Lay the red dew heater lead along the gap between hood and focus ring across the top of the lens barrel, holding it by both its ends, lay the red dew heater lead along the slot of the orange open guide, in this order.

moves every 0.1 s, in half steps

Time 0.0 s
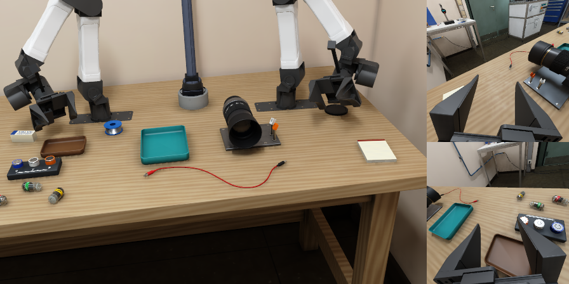C530 R391636527553535422416508446075 L568636538457531415419528551075

hold
R505498491497494507500 L495500495499506494500
R510494478491482520495 L486502488499514484495
R522490460480466538500 L476506478497526468500
R535486441469450556494 L466512469493538448494
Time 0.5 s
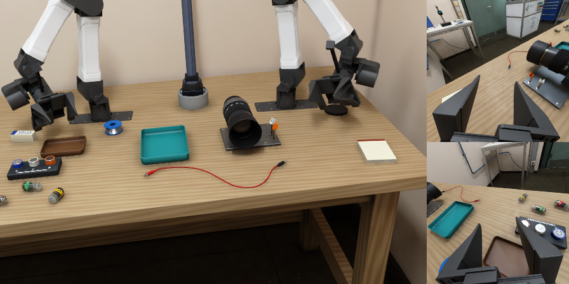C530 R392635526556535425419504442070 L567635537455531417421530554070

R550492437458436572500 L463518464489550435500
R561498441445424582494 L465522461485558423494
R567508450436416588500 L467524463482564418500
R566516458430412589494 L468526467480566416494
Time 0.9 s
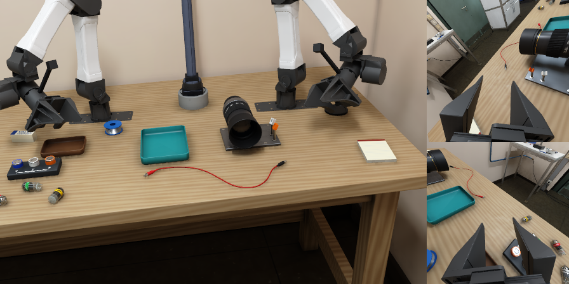C530 R401632516568541439450466421058 L560636530444542428452554569058

R566520468425408586500 L469528471476570417500
R565524475423406582493 L469530475474572419493
R563526479420402577500 L470532477472572422500
R562528485419400573495 L472530478470574422495
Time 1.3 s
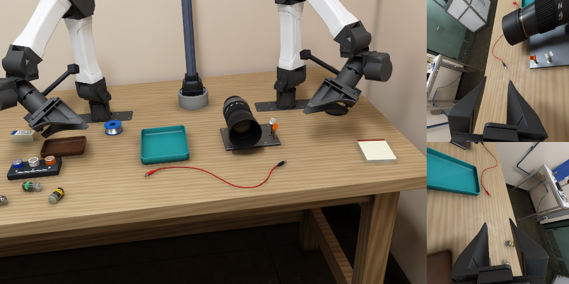C530 R411633511574548453498432427045 L555637525440553440494572569045

R561528488418398567500 L474530478469574424500
R557528490417396561495 L478530477467576427495
R555528489416396557500 L480530479467576428500
R555528487414394553497 L482530479465578429497
